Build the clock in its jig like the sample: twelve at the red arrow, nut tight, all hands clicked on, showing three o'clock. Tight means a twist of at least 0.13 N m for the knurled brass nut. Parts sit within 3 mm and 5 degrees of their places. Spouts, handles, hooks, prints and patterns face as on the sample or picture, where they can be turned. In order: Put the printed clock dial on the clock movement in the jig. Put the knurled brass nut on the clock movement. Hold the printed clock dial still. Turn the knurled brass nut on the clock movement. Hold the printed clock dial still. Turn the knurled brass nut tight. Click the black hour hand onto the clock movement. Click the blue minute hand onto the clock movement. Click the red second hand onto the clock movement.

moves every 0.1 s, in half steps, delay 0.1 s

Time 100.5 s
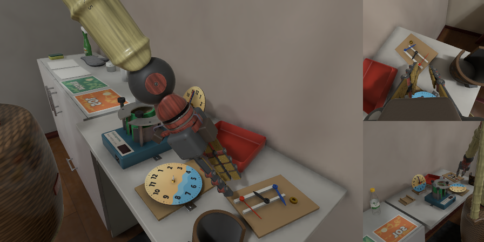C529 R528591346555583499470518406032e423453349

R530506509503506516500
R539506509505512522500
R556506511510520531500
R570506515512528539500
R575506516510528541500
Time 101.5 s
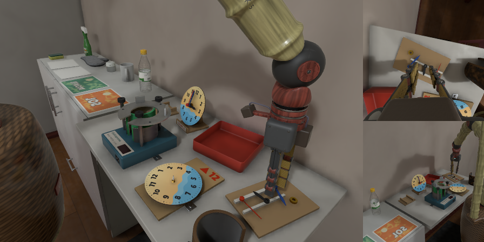C529 R557595350504600500439502420032e470463350

R563516507500496503500
R539514506
R517508504500498497500
R504502502
R500498500
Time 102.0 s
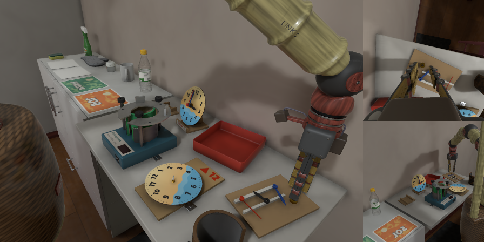C529 R572600351498600500441499419032e480479351

R497500500500500497500
R498500501
hold
R498496501500500500497
R497506503
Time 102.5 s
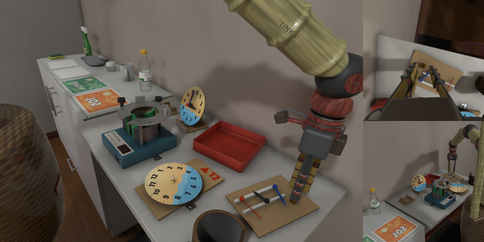C529 R572600351500600500442500419032e480479350

R497516503
R497526503499500498500
R498526501
R497518503
R497508503
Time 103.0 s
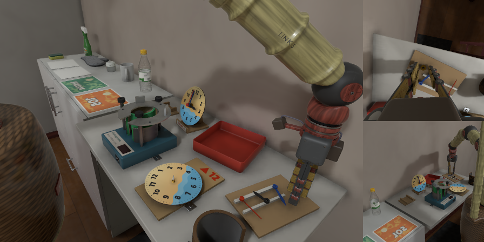C529 R572605351500600500442500419029e481482351

hold
R497498500500500500483
hold
hold
hold
